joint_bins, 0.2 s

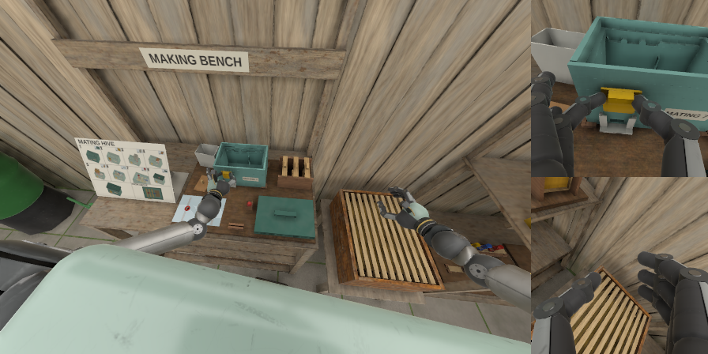R joints 11 80 -58 106 16 -4 115, 551 -391 188, 83 30 -46, 55 -57 61, 43, tips 0 -31 145, 23 30 146, 0 30 146, -23 30 146. L joints 1 45 -51 104 43 -32 129, 569 298 134, 92 12 -38, 13 -99 0, 30, tips 0 24 145, 23 -80 145, 0 -24 147, -23 -80 145. Torso joints 927. Base. Head 12 54. Camera 125 13 804, 57 12 -81, 20 -98 0

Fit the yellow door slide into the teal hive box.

128 128 128 128 128 128 128 89 128 128 128 128 128 128 128 128 128 128 128 128 128 125 128 122 127 132 130 30 128 128 128 128 128 128 128 128 128 128 128 128 128 128 128 128 128 128
